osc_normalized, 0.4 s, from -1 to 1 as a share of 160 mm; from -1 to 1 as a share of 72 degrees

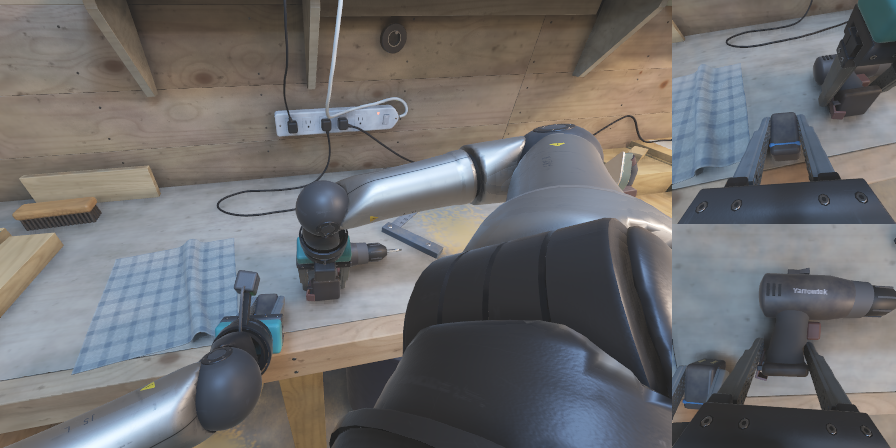R 287 -370 21, 20 -24 -95, -78 -62 -1, 57. L 338 -272 29, 52 -67 -53, -79 -61 0, 36. Camera 58 -71 445, 45 -66 -60, -83 -56 0

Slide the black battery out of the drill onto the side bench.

[-0.002, 0.002, 0.000, 0.000, 0.000, 0.000, -0.72, 0.002, -0.001, 0.043, 0.001, 0.000, -0.002, -0.21]
